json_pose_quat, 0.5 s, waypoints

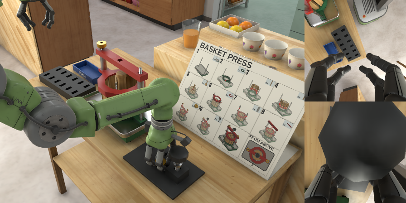R 443 -226 25, 0 0 -100, -96 -30 0, 10, tips 18 -14 147, 18 12 147, -18 12 147, -18 -14 147. L 396 387 289, 0 0 -100, -92 39 0, 53, tips 18 34 147, 18 -34 147, -18 -18 147, -18 19 147. Base. Camera -22 -709 728, 54 61 -58, 75 -66 1
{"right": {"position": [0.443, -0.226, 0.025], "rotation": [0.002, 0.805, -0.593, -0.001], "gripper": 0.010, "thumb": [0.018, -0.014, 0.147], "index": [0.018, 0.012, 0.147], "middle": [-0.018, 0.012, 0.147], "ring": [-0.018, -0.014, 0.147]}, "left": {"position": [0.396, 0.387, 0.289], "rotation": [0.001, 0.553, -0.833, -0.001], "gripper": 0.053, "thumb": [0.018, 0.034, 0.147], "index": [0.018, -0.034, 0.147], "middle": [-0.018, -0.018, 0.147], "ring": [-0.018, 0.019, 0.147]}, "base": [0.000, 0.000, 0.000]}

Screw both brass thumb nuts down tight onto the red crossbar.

{"right": {"position": [0.444, -0.225, 0.049], "gripper": 0.000, "thumb": [0.017, -0.011, 0.146], "index": [0.018, 0.009, 0.147], "middle": [-0.018, 0.008, 0.146], "ring": [-0.018, -0.009, 0.146]}, "left": {"position": [0.406, 0.368, 0.289], "rotation": [0.002, 0.613, -0.790, -0.001], "gripper": 0.040, "thumb": [0.018, 0.026, 0.147], "index": [0.018, -0.026, 0.147], "middle": [-0.018, -0.024, 0.147], "ring": [-0.018, 0.024, 0.147]}}
